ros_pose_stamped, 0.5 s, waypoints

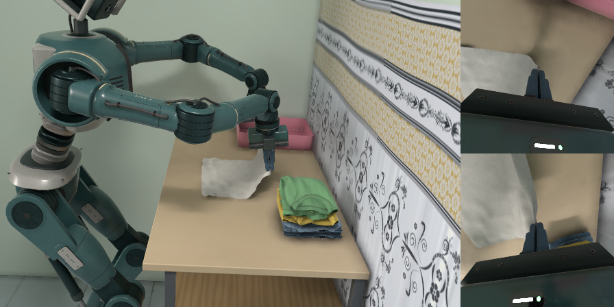R 569 -68 91, 15 12 -98, 99 -5 15, 2. L 573 173 87, 15 2 -99, 99 -5 15, 2. Base. Camera 341 -1385 646, 8 93 -37, 100 -6 6
right_pose: {position: {x: 0.5694, y: -0.0683, z: 0.0910}, orientation: {x: 0.718, y: 0.689, z: 0.099, w: 0.009}}
right_gripper: {position: 0.0021}
left_pose: {position: {x: 0.5731, y: 0.1732, z: 0.0869}, orientation: {x: 0.721, y: 0.689, z: 0.061, w: 0.047}}
left_gripper: {position: 0.0019}
base: {forward: 0.0000, left: 0.0000, turn_left: 0.000}

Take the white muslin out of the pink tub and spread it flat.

right_pose: {position: {x: 0.4684, y: -0.0685, z: 0.1070}, orientation: {x: 0.697, y: 0.683, z: 0.190, w: 0.109}}
right_gripper: {position: 0.0000}
left_pose: {position: {x: 0.4722, y: 0.1740, z: 0.1033}, orientation: {x: 0.699, y: 0.680, z: 0.188, w: 0.117}}
left_gripper: {position: 0.0000}
base: {forward: 0.0000, left: -0.0001, turn_left: 0.000}
